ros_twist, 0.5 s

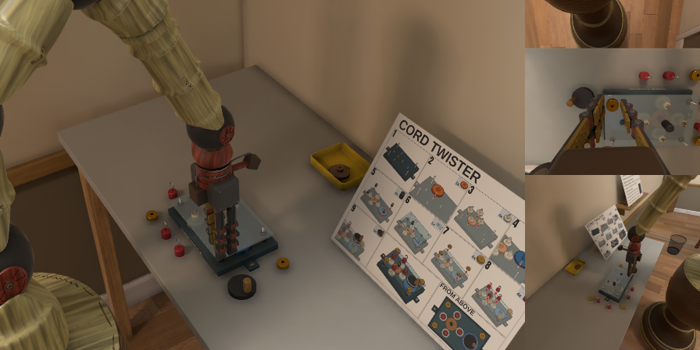R 443 142 70, 1 0 -100, -9 100 0, 32. Base. Camera 42 -740 1034, 38 67 -64, 87 -50 -1

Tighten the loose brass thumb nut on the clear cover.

twist: {linear: {x: 0.000, y: 0.000, z: -0.001}, angular: {x: 0.00, y: 0.00, z: 0.01}}
gripper: {position: 0.000}
cmd_vel: {linear: {x: 0.000, y: 0.000}, angular: {z: 0.000}}
